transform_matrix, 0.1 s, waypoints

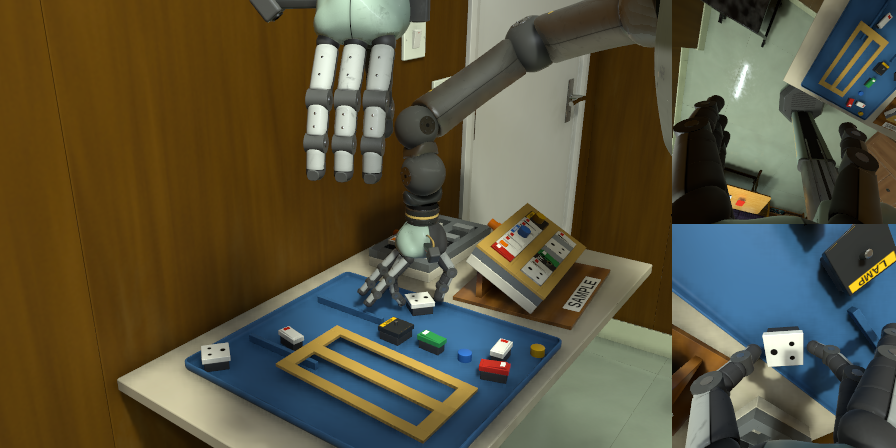R 450 -297 35, 0 1 -100, 89 46 0, 53, tips 0 -36 145, 23 102 129, 0 35 147, -23 103 129. L 418 246 457, 0 0 -100, 0 -100 0, 126, tips 0 76 145, 23 -74 147, 0 -74 147, -23 -74 147. Base. Camera 279 813 598, 27 -90 -35, -96 -28 -2
right matrix: -0.460 0.888 -0.001 0.450 0.888 0.460 0.006 -0.297 0.006 0.002 -1.000 0.035; gripper: 0.053; thumb: 0.000 -0.036 0.145; index: 0.023 0.102 0.129; middle: 0.000 0.035 0.147; ring: -0.023 0.103 0.129
left matrix: 1.000 0.001 -0.002 0.418 0.001 -1.000 0.000 0.246 -0.002 0.000 -1.000 0.457; gripper: 0.126; thumb: 0.000 0.076 0.145; index: 0.023 -0.074 0.147; middle: 0.000 -0.074 0.147; ring: -0.023 -0.074 0.147
base: 0.000 0.000 0.000

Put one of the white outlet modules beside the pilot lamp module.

right matrix: -0.449 0.893 0.000 0.450 0.893 0.449 0.007 -0.297 0.006 0.003 -1.000 0.035; gripper: 0.045; thumb: 0.000 -0.031 0.145; index: 0.023 0.102 0.130; middle: 0.000 0.030 0.147
left matrix: 1.000 0.001 -0.001 0.417 0.001 -1.000 0.000 0.246 -0.001 0.000 -1.000 0.457
base: 0.000 0.000 0.001
